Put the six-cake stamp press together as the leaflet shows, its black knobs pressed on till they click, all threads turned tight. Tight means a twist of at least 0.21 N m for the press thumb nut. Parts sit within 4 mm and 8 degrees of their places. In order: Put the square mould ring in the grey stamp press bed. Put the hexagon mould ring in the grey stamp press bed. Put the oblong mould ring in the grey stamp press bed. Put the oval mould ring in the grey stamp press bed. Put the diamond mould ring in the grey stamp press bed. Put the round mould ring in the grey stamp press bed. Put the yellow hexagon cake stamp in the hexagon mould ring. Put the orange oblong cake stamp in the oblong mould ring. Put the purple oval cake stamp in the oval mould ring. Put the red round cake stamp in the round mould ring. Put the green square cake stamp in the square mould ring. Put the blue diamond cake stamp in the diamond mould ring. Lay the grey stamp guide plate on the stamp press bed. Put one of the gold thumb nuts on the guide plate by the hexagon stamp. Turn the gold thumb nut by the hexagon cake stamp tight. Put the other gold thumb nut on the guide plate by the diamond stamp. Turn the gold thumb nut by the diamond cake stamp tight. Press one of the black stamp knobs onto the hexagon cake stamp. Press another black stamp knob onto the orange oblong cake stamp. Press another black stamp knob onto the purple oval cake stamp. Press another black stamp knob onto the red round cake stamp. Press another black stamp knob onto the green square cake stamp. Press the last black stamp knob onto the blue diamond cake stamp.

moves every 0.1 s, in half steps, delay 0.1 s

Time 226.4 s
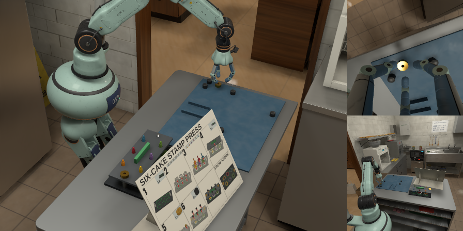C537 R555787696500600500524500403040t500472646i524514646m476514647e483676696

hold
hold
R499500498
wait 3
R494510502
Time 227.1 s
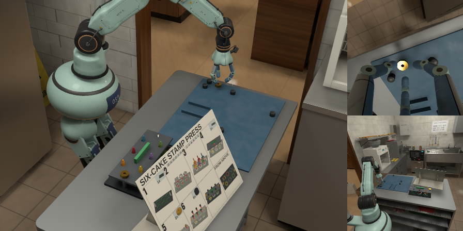C537 R555787696500600500524500403040t500472646i524514646m476514647e483676695

R491520503500498500500
R491526503
R494526502
R498524501
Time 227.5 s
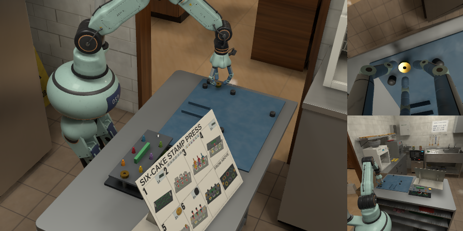C537 R553792696500600500525500403040t500472646i524514646m476514647e483677696

R500522500
R500514500
hold
hold
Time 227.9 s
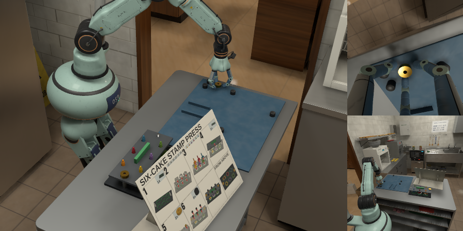C537 R553795696500600500525500403040t500472646i524514646m476514647e485679696

Rt500504500i496498500m504497500
hold
Rt500504500i496498500m504497500
Rt500504500i496498500m504498500
Rt500502500i497498499m503498499
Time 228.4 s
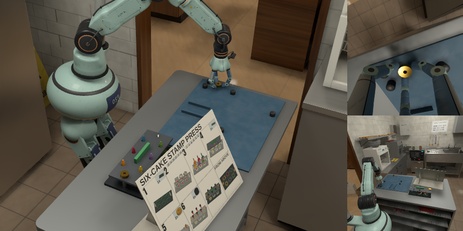C537 R553795696500600500525500403031t500476646i521512647m480511647e485678696

Rt500505498i493496497m507496497
Rt500501499i498499499m502499499
Rt500504499i495497498m506497498
Rt500505498i493496497m508496497
